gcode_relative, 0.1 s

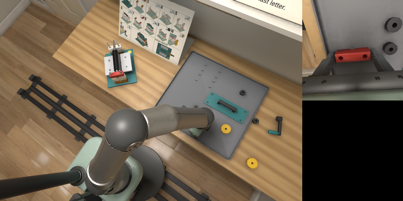R 441 -211 24, 0 0 -100, 100 -1 0, 80. Base. Camera 267 -207 958, 17 27 -95, 54 -83 -14

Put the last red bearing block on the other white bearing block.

G91 G1 X0.0 Y0.0 Z0.0 A0.0 B0.0 C0.0 S58.9
